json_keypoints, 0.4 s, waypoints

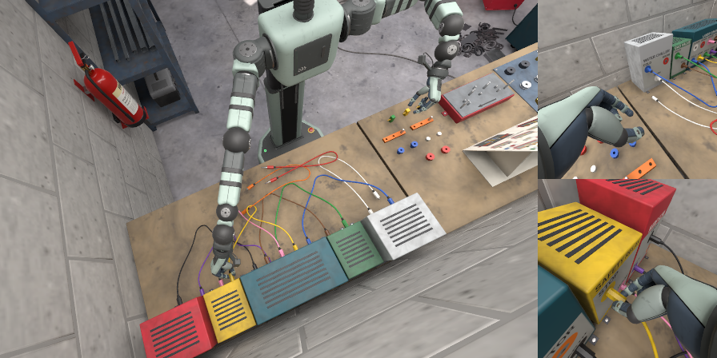R 663 -587 143, 51 21 -83, 7 -98 -21, 3, tips 15 28 104, 13 50 106, 5 38 52, -9 36 47. L 414 290 252, -5 -59 -81, -100 9 -1, 12, tips 12 -22 104, 13 -57 105, 6 -36 62, -8 -34 55. Base. Camera 745 -391 1092, -35 8 -93, 41 91 -8
{"right": {"points": [601.3, -612.1, 242.7, 661.9, -575.6, 145.2, 663.5, -598.0, 140.4], "thumb": [15.0, 28.2, 103.5], "index": [13.1, 49.6, 105.6], "middle": [5.5, 37.9, 52.4], "ring": [-9.1, 35.9, 46.7]}, "left": {"points": [419.6, 360.3, 349.4, 397.9, 291.4, 252.2, 430.0, 288.6, 252.4], "thumb": [12.2, -21.8, 104.4], "index": [12.7, -56.9, 105.3], "middle": [5.6, -36.4, 61.8], "ring": [-8.2, -33.8, 55.1]}, "base": [0.0, 0.0, 0.000]}

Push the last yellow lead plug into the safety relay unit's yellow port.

{"right": {"points": [604.7, -604.1, 244.0, 669.0, -574.7, 146.6, 670.6, -594.4, 143.7], "thumb": [20.0, 60.1, 86.2], "index": [21.1, 15.6, 84.6], "ring": [-9.1, 35.9, 46.6]}, "left": {"points": [420.5, 361.2, 348.8, 398.6, 292.2, 251.7, 430.8, 289.3, 251.8], "thumb": [12.0, -21.5, 104.4], "index": [12.6, -56.6, 105.3], "middle": [5.6, -36.5, 62.0], "ring": [-8.4, -34.3, 54.7]}, "base": [0.0, 0.1, 0.000]}
